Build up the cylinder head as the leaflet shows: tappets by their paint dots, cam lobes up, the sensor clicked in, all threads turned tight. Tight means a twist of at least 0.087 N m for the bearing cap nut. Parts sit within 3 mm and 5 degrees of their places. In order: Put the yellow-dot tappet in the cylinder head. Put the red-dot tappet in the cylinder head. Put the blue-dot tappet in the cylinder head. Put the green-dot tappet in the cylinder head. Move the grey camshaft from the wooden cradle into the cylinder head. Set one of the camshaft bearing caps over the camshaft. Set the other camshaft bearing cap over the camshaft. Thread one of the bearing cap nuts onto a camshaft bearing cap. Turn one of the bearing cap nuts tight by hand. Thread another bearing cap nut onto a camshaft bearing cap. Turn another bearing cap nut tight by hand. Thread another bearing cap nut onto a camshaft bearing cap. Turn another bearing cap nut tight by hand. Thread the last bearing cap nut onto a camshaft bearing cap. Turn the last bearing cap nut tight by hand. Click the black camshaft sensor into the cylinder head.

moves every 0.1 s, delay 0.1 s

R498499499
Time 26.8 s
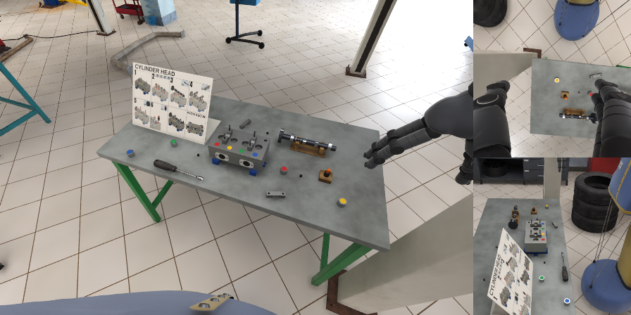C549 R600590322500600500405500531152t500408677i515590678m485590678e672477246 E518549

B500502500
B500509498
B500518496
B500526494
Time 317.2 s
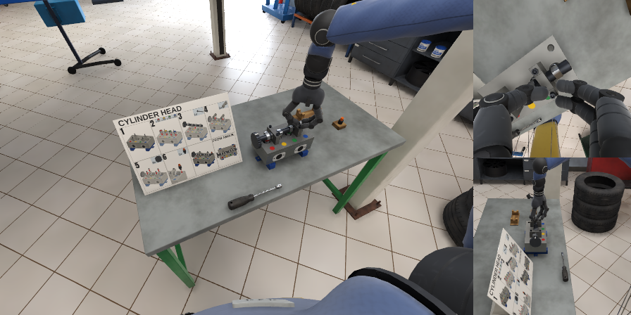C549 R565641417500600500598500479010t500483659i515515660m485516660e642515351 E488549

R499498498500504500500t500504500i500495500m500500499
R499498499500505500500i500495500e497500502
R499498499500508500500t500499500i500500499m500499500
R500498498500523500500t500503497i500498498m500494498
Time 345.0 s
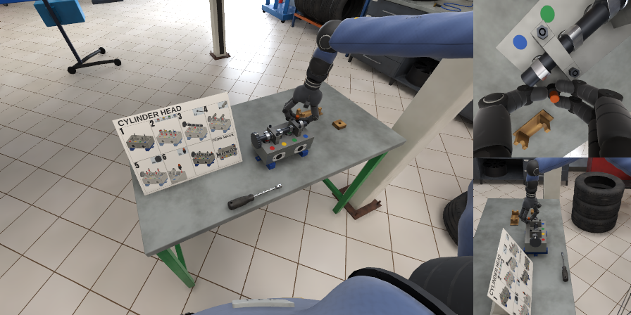C549 R567651435489599504406489533010t500482659i515514661m485513661e645535352 E488549

R499484498
R499491498
R499495499
hold
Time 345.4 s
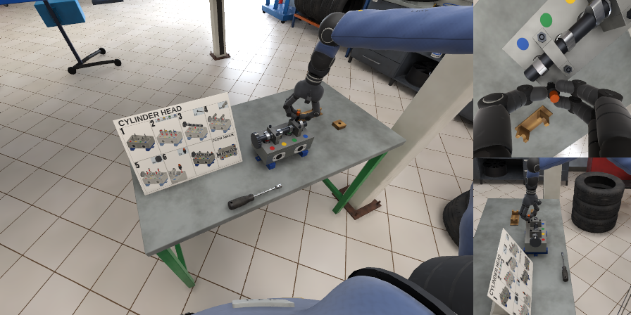C549 R567645436489599505406488533010t500482659i515514660m485513660e646533352 E488549

hold
hold
hold
hold
hold
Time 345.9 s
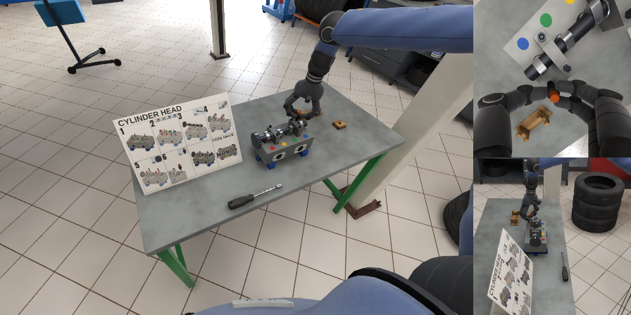C549 R567645435489599505406488533010t500482659i515514660m485513660e646533352 E488549

R500500499
R500501498501500501500
R500501498502500501500
R499502498
R499503498
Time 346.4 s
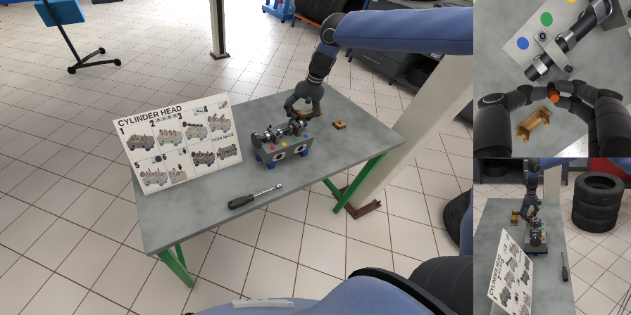C549 R567646435488599506406487533010t500482659i515514660m485513660e647534351 E488549

R499503499500500501500
R499503499
R499504499
R499504499e498502502
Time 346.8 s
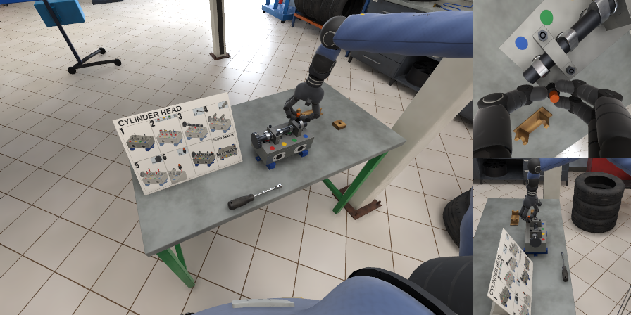C549 R567648435487599506407486533010t500482659i515514660m485513660e647535351 E488549

R499504499e498501502
R499503499
R500504498
R500503498
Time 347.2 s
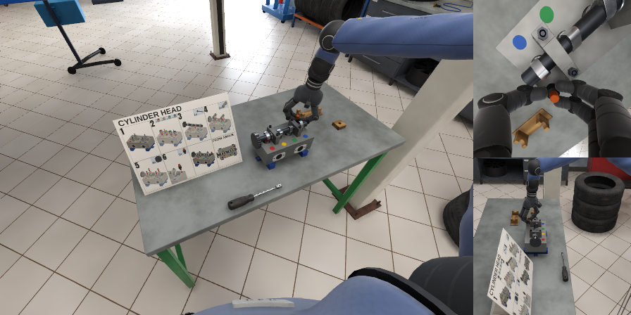C549 R567650435487599506407486533010t500482659i515514660m485513660e647536352 E488549

hold
hold
R499504499
R499507499
R500509498t500513494i500490495m500490495
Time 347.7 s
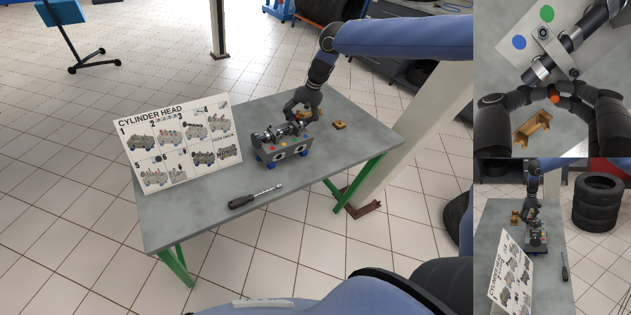C549 R567651436487599506407486533010t500481658i515514660m485513660e647536352 E488549

R500511498
R500512498
R499513498
hold
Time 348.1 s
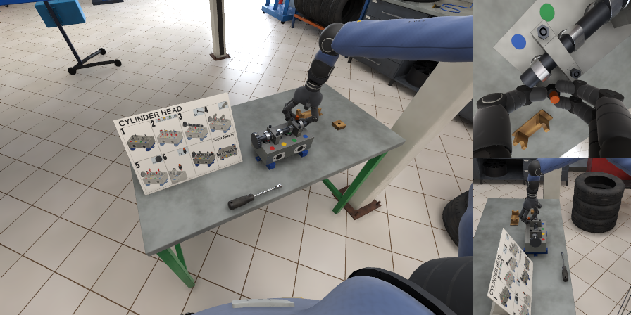C549 R567652436487599507407486533010t500481657i515515659m485513659e647537353 E488549

hold
R500509498
R500506498
R499503498
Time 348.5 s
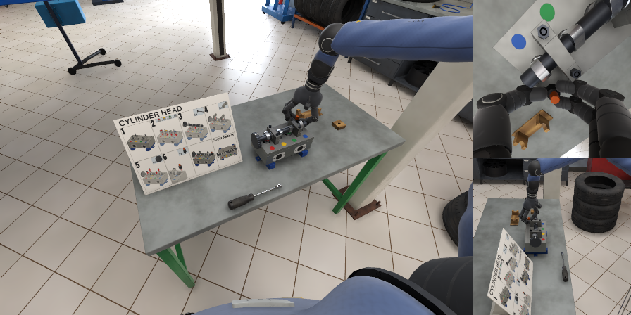C549 R567652436487599507407486533010t500481657i515515659m485514659e647537353 E488549

R499500498
R499499498
R499498498
hold
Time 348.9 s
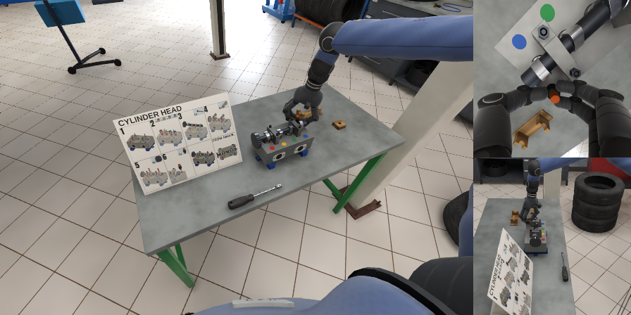C549 R567651436487599506407486533010t500482658i515515660m485514660e647537352 E488549

hold
hold
hold
hold
R499498498
R499497498
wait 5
R499494498
R499490498
R498486498
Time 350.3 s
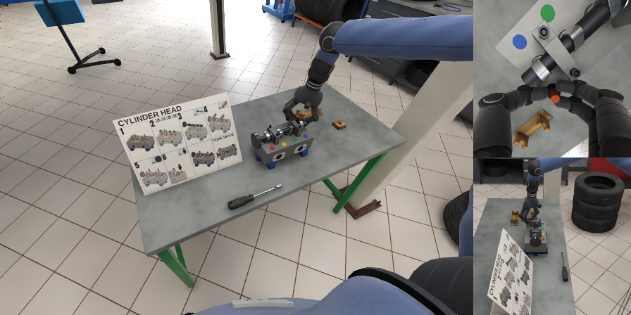C549 R567651435488599506407486533010t500482659i515515660m485514661e647536351 E488549

R498483498t500512492i500488493m500489493
R498480499501500500500e498491500
R499487499e499494500
R499494500
